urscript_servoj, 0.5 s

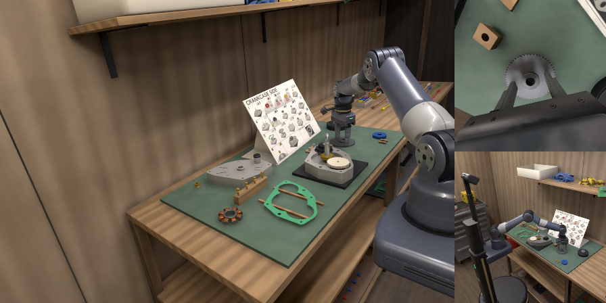R joints 46 69 40 0 71 -104, 502 -461 38, 0 0 -100, 85 -53 0, 59. Torso joints 529. Base. Camera -8 766 581, 66 -64 -40, -73 -67 -13
servoj([0.8064, 1.2097, 0.6965, -0.0003, 1.2321, -1.8208])
rq_move(118)
set_torso([0.529])
set_base([0.000, 0.000, 0.0000])

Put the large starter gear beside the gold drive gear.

servoj([0.8074, 1.2178, 0.6958, -0.0001, 1.2241, -1.8218])
rq_move(180)
set_base([0.000, 0.000, 0.0001])
